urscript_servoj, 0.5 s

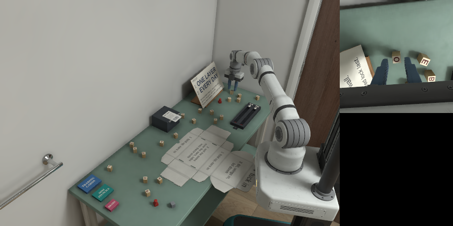R joints 71 72 41 0 68 44, 302 -705 46, 0 1 -100, -90 43 1, 31. Torso joints 516. Base. Camera 365 1089 1123, 15 -79 -59, -98 -19 1
servoj([1.2413, 1.2500, 0.7141, 0.0027, 1.1880, 0.7689])
rq_move(183)
set_torso([0.516])
set_base([0.000, 0.000, 0.0000])

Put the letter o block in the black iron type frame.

servoj([1.2417, 1.2745, 0.7104, 0.0026, 1.1675, 0.7511])
set_base([0.000, 0.000, 0.0001])
